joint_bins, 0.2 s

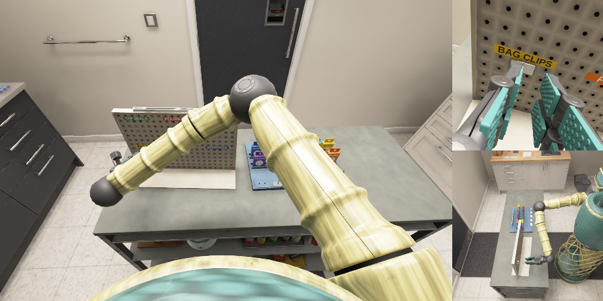R joints 95 -16 63 98 34 95 -55, 644 357 189, 90 1 -43, 1 -100 0, 22. Torso joints 766. Base. Camera 129 4 795, 69 2 -73, 3 -100 0

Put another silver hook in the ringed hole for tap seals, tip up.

129 149 138 146 141 119 119 69 129 128 128 128
